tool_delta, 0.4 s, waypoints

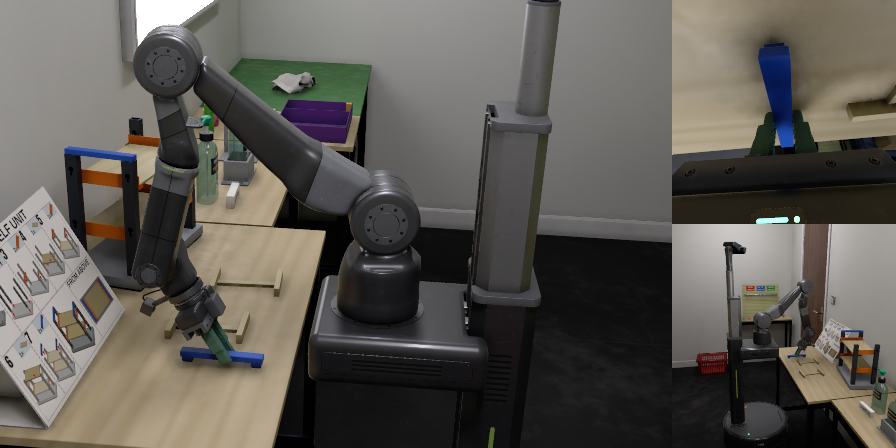R -175 868 1489, 50 86 -6, 12 0 99, 19. Base. Camera 1669, 1 37 93, 100 -3 0

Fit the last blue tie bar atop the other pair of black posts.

R473502449502501503481 B500500500
